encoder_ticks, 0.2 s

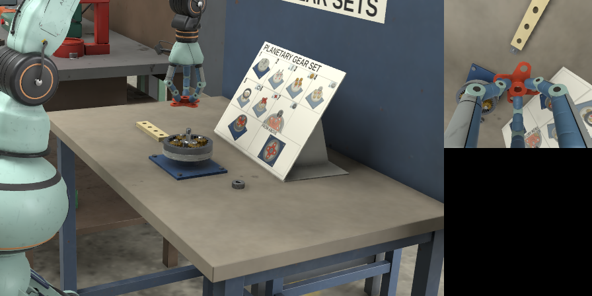R joints -12 12 109 -2 50 14, 419 90 141, 1 1 -100, 100 -1 1, 26, tips 0 -21 146, 19 10 146, -18 10 146. Torso joints 226. Base. Camera -443 -1565 619, 49 82 -32, 87 -50 5
1912,2179,3284,2021,2613,2205,26,0,-21,146,19,10,146,-18,10,146,226,0,0,2048

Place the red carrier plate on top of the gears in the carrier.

1980,2138,3343,2031,2597,2181,12,0,-11,142,5,3,139,-4,3,139,226,0,0,2048
